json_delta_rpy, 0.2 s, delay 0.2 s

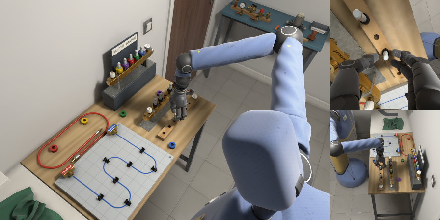R 645 -413 81, -1 0 -100, -94 34 1, 32, tips 0 -28 176, 15 27 178, -15 26 177. Camera 85 301 1118, 45 -49 -75, -67 -74 9

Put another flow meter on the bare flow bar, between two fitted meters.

{"arm": {"position": {"x": -0.4, "y": 0.1, "z": -9.4}}}
